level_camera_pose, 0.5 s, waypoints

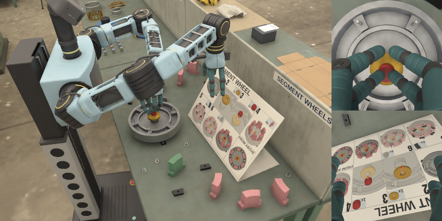R 132 617 859, 0 100 0, -11 0 99, 112, tips 19 -66 131, 19 66 131, -19 66 131, -19 -66 131. L -123 799 936, -21 94 -25, -76 1 65, 4, tips 18 10 131, 19 -10 131, -19 -10 131, -19 10 131. Base. Camera 919, -5 65 76, 100 7 0
R533654465500600500489500599112t500500500i500500500m500500500r500500500 L469700484479594475424501565004t500500500i500500500m500500500r500500500 B500500500

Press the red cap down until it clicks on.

L469704484479594474424500565004r500501501
